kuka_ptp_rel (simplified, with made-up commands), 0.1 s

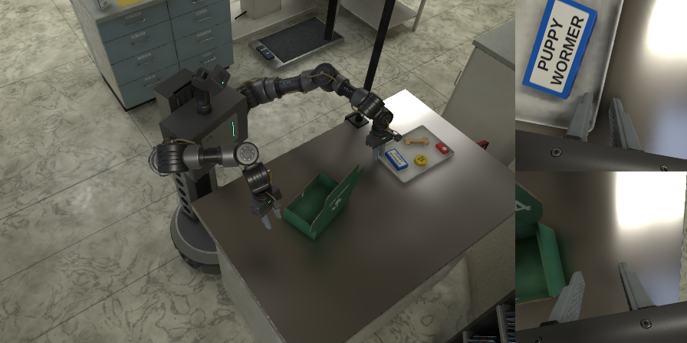R joints 145 18 -126 84 -69 34 -27, 604 -208 161, 36 1 -93, 1 -100 0, 44. L joints 124 27 -135 54 -68 39 -79, 689 403 24, 23 -7 -97, -29 -96 0, 22. Torso joints 615. Base. Camera 1059 -792 1423, -40 45 -80, 75 66 -1

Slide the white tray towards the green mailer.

R: PTP_REL {A1 -0.08, A2 -0.20, A3 -0.04, A4 -0.22, A5 0.00, A6 0.07, A7 -0.04}
L: PTP_REL {A1 -0.13, A2 -0.07, A3 -0.15, A4 -0.31, A5 0.09, A6 0.21, A7 -0.16}
